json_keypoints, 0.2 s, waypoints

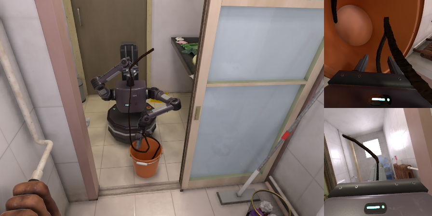R 509 8 965, 92 -6 38, 0 -99 -16, 4. L 503 48 248, 54 -21 -81, 76 -28 58, 58. Camera 1818 22 1556, -82 13 -56, 13 99 4
{"right": {"points": [398.7, 15.7, 919.1, 509.3, 19.9, 967.0, 509.3, -3.6, 963.1]}, "left": {"points": [438.4, 74.0, 345.9, 532.9, 37.4, 270.7, 473.5, 59.4, 225.6]}}

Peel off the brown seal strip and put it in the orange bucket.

{"right": {"points": [398.7, 15.5, 919.3, 509.3, 17.8, 966.8, 509.3, -2.3, 963.5]}, "left": {"points": [433.6, 60.4, 350.8, 529.9, 31.0, 275.3, 472.8, 54.4, 231.4]}}
